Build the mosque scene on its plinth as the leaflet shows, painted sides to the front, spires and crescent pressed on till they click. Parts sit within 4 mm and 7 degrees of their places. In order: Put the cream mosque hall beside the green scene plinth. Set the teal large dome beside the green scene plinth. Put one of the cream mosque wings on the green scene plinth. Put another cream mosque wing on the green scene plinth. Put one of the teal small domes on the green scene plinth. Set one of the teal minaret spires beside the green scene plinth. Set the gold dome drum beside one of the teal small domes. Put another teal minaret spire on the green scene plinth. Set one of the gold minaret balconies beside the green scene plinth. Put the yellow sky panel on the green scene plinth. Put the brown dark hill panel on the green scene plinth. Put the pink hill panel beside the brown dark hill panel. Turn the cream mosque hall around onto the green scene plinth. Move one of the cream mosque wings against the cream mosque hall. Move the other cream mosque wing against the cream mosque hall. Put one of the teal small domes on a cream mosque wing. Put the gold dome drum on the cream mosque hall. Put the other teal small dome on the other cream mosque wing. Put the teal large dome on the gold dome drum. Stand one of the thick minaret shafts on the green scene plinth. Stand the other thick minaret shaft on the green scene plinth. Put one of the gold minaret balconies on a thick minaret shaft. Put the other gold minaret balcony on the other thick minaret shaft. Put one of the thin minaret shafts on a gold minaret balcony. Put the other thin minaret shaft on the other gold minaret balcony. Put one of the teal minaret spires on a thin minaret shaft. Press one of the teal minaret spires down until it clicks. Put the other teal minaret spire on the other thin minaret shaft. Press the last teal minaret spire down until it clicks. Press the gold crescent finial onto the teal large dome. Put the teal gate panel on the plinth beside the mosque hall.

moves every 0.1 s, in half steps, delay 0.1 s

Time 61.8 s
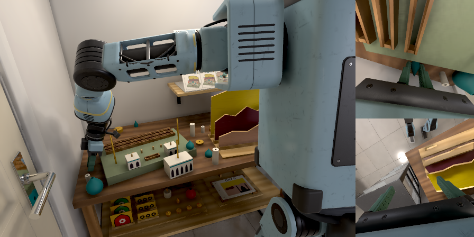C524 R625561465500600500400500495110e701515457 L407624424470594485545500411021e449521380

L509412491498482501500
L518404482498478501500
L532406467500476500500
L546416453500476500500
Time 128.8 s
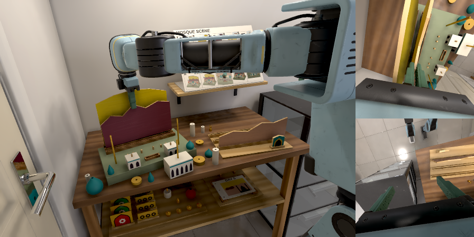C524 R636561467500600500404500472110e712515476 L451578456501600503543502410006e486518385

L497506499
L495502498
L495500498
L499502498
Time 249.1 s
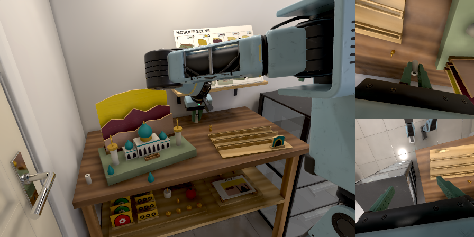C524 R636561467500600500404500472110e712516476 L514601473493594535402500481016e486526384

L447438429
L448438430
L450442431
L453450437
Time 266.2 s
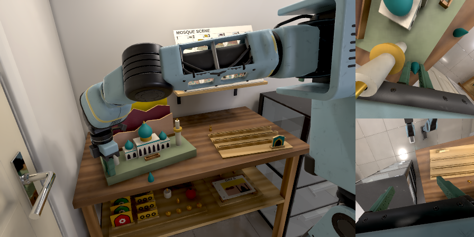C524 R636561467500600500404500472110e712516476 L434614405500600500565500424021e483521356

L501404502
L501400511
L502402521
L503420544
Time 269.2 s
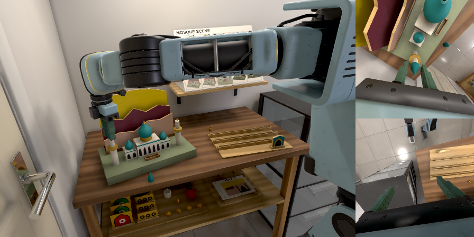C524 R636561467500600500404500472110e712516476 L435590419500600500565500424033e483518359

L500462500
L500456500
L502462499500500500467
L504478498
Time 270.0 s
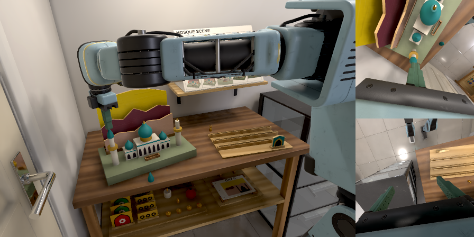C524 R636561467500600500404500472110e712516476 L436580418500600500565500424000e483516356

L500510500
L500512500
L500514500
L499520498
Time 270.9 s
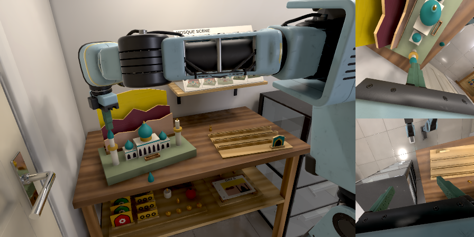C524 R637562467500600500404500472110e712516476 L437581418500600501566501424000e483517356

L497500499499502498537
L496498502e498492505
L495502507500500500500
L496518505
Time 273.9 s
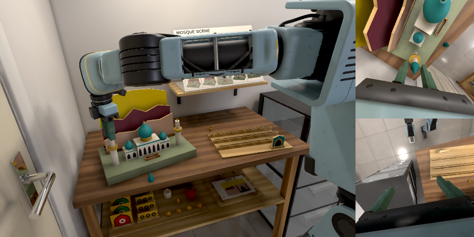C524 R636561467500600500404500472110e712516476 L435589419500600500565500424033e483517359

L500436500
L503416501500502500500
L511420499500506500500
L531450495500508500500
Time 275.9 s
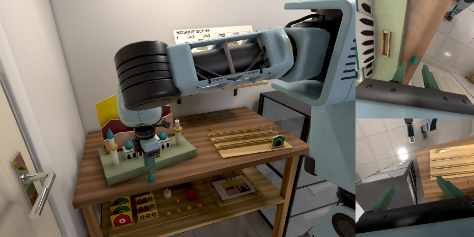C524 R636561467500600500404500472110e712516476 L470615404500600500544500410040e486520339

hold
L497526499501502502500
L495552498
L496556497
L497542499
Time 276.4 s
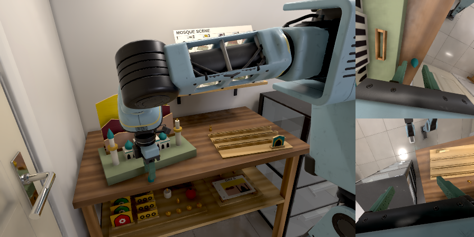C524 R636561467500600500404500472110e712516476 L469624404500600500543500410040e485521344

L500526500
L500512500
hold
hold
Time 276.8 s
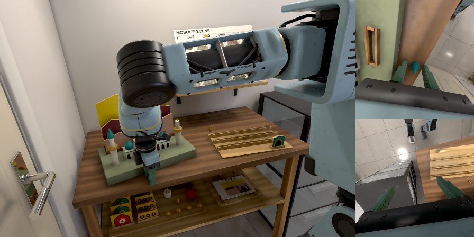C524 R636561467500600500404500472110e712516476 L469627404500600501543501410040e484521347

L500500500500500500460
hold
hold
hold
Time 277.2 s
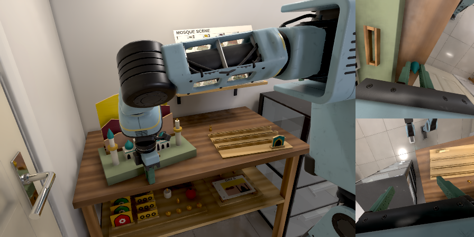C524 R636561467500600500404500472110e712516476 L469627404500600501543501410021e484521347

hold
hold
L503470505
L508438511
L518420526
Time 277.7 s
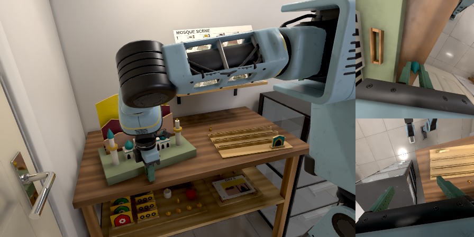C524 R636561467500600500404500472110e712516476 L469623405500600501543501410021e484521345

L528416544
L534418561
L541426569
L545434576
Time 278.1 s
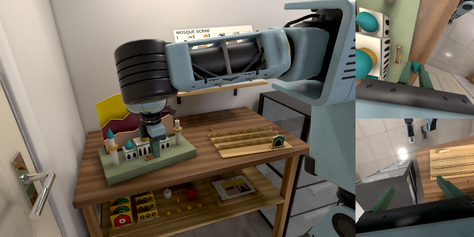C524 R636561467500600500404500472110e712516476 L477603417499600501543501410021e484519344

L547440581
L547444581
L549446580
L546448580
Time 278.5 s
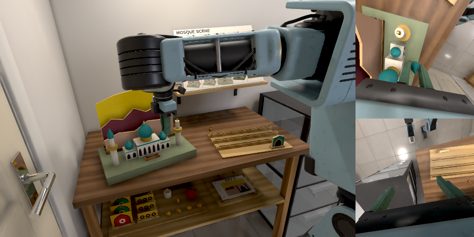C524 R636561467500600500404500472110e712516477 L487590434499600501543501410021e483517358

L544454574499500498500
L533478557
L523500540
L510508519
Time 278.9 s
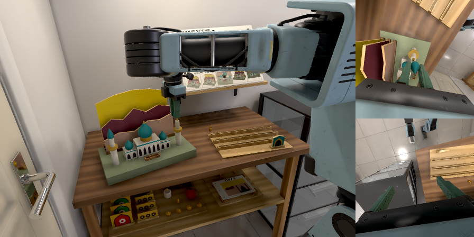C524 R636561467500600500404500472110e712516477 L495585447500600500543500410021e483515371

hold
hold
hold
hold
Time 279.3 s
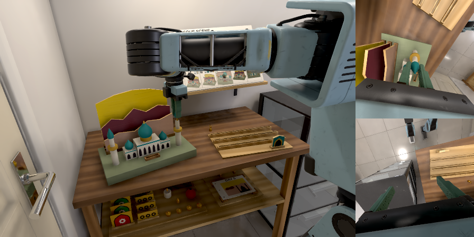C524 R636561467500600500404500472110e712516476 L495585447500600500543500410021e483515372

L500502500
L499504498
L499506498
L499508498
L500508500
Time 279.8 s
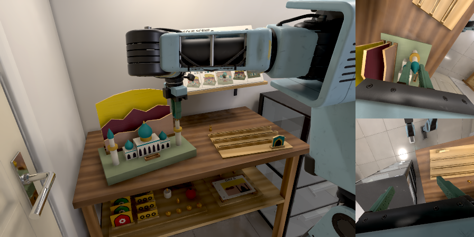C524 R636561467500600500404500472110e712516476 L495586447500600500543500410021e483515372

L500508500
L500508500
L500508500
L500508500
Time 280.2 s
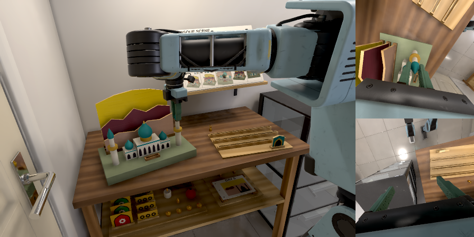C524 R636561467500600500404500472110e712516476 L495588447500600500543500410021e483516372

L500508500
hold
hold
L500500500500500500512
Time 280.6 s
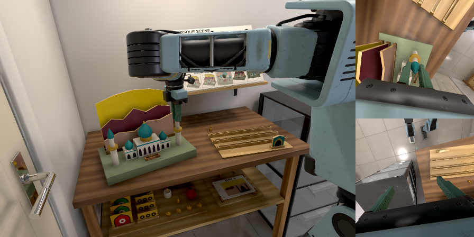C524 R636561467500600500404500472110e712516476 L495589447500600500543500410021e483516372

hold
hold
hold
L500498500
L502482499
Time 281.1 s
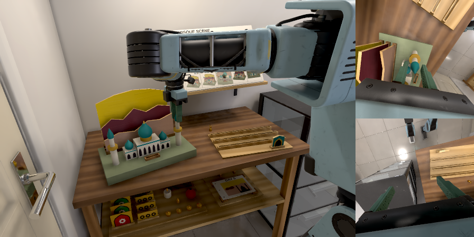C524 R636561467500600500404500472110e712516476 L495589447500600500543500410033e483516372

L502464499
L500456500
L500462500500500500467
L503478496
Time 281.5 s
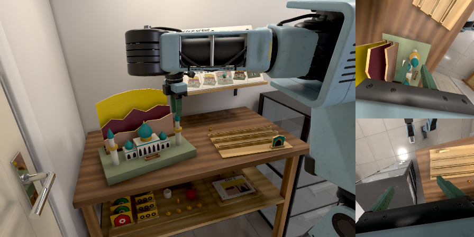C524 R636561467500600500404500472110e712516476 L495581447500600500543500410023e483514371

L504492495
L503500496
hold
L500506500
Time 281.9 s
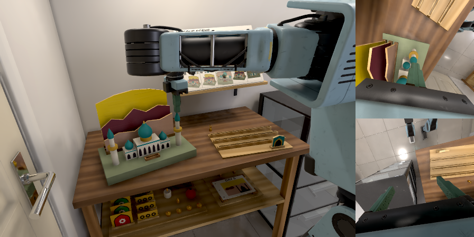C524 R636561467500600500404500472110e712516476 L496580446500600500543500410000e483514370

L500510500
L500510500
L499512498
L499518498e500496500
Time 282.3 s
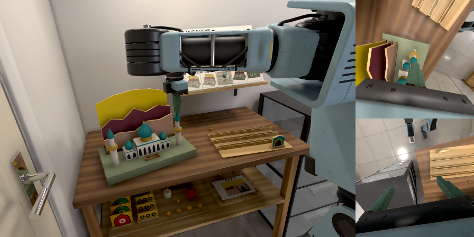C524 R636561467500600500404500472110e712516476 L496581447500600501543501410000e483514370

L499520498
L499520498
hold
hold
L499508498
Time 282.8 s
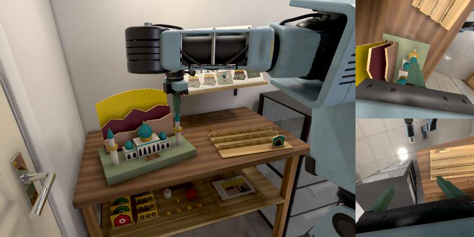C524 R637561467500600500404500472110e712516476 L496581447500600501543501410000e483514370

L499498498497500499537
L499496503
L497500506
L497520504
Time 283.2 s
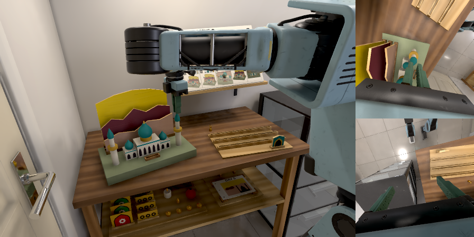C524 R636561467500600500404500472110e712516476 L495581447500600500543500410025e483514371

L498540501
L498544501
L498534501
L500518500
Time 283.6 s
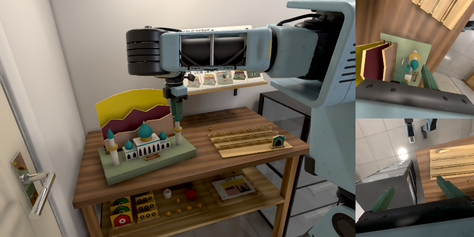C524 R636561467500600500404500472110e712516476 L495588447500600500543500410037e483516373

hold
hold
L499502498500500500463
hold
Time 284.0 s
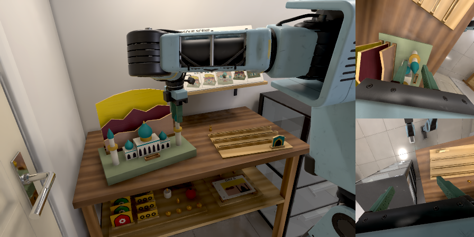C524 R636561467500600500404500472110e712516476 L495589447500600500543500410037e483516373

L500500500
L502500499500500500500
hold
L502498499
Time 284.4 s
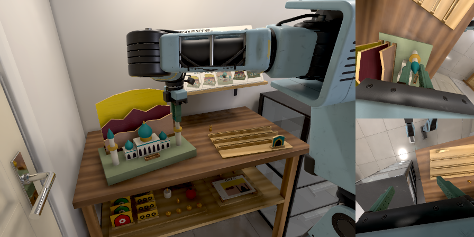C524 R636561467500600500404500472110e712516476 L495590447500600500543500410021e483516372

L502494499
hold
hold
hold
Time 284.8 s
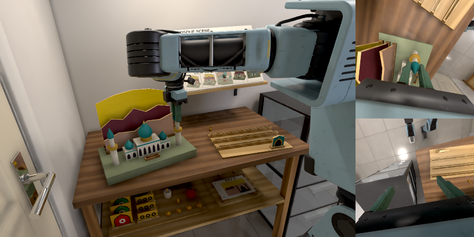C524 R636561467500600500404500472110e712516476 L495590447500600500543500410021e483516372

L502498499
hold
hold
hold
L500500500
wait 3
L500500500500500500512
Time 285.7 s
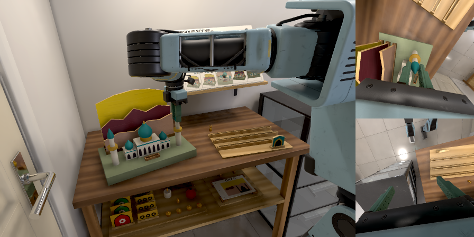C524 R636561467500600500404500472110e712516476 L495590447500600500543500410021e483516372

hold
hold
hold
hold
L500480500
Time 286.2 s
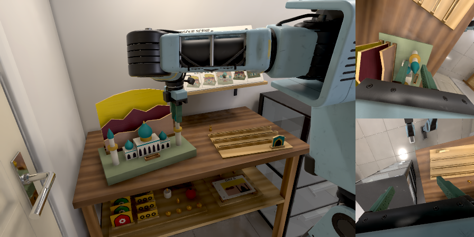C524 R636561467500600500404500472110e712516476 L495590447500600500543500410033e483516372

L502450499
L502428499501506502500
L500422500502516504500
L501428493502524504500
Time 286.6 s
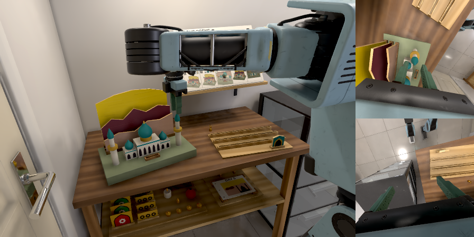C524 R636561467500600500404500472110e712516476 L495578447499600501540501408033e483514371

L504438482503530505500
L514466479504534507500
L525500482504536507500
L532526501504536507500
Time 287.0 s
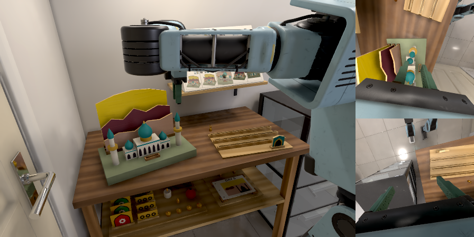C524 R636561467500600500404500472110e712516476 L498569443495600505514505401033e483512365

L533536523504536507500
L533540537502536508500e504496541
L530538541502536508500
L529536541504534507500
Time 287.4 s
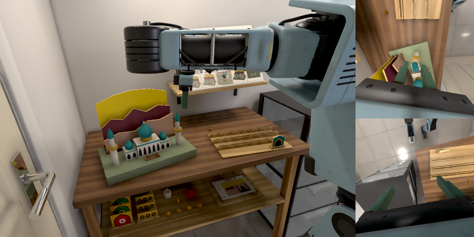C524 R636561467500600500404500472110e712515476 L505576450490599509487508401033e483512373

L530538541503534505500
L530536541505536506500
L531538542505536506500
L531538542504536507500
